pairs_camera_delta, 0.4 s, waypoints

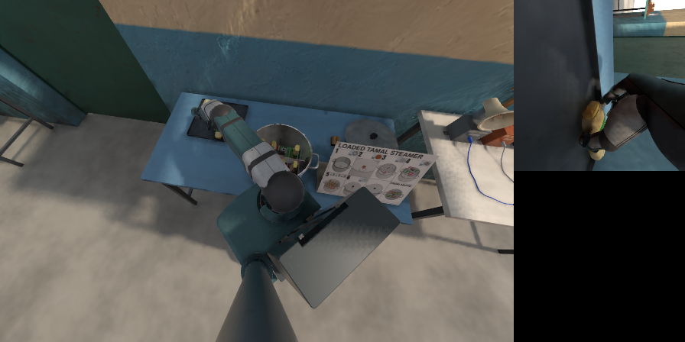R -352 -384 1121, 16 -34 93, -97 -21 9, 32, tips 15 14 124, 15 80 125, 6 44 74. Base. Head -36 66. Camera 890, 0 -41 -91

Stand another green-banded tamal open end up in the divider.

position x=+0 y=+0 z=+0 rotation rx=+0.1 ry=-0.1 rz=-0.1 grip=-21 thumb thumb_x=+1 thumb_y=+8 thumb_z=-1 index index_x=+1 index_y=-10 index_z=-1 middle middle_x=+0 middle_y=+0 middle_z=-3 | base forward=+0 left=+0 turn_left=+0.0 | head pan=+0.1 tilt=+0.0
